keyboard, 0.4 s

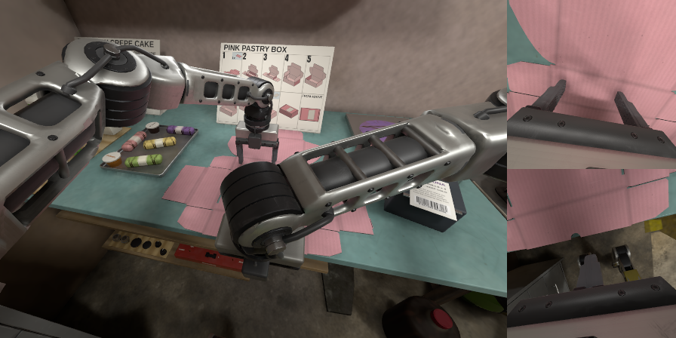R 14 343 152, 4 98 20, 98 0 -20, 0. L 11 372 458, 1 100 0, 98 0 -20, 90. Base. Camera 390, 0 66 75, 100 0 0

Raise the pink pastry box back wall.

L> a3 f10 s15
